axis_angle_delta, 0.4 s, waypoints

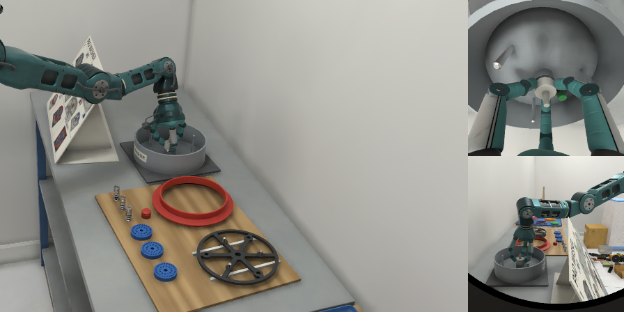R 629 223 60, 16 17 -97, 5 98 18, 33, tips 0 -26 152, 20 12 151, -22 13 152. Base. Camera 75 -1301 945, 40 78 -49, 91 -39 13

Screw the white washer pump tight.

position: 0.0 -0.1 0.1; rotation: 0.01 0.06 -1.00 8.5; gripper: 1.9; thumb: 0.0 0.9 -0.4; index: -0.9 -0.6 -0.4; middle: 1.1 -0.7 -0.5
base: 0.0 0.0 0.0
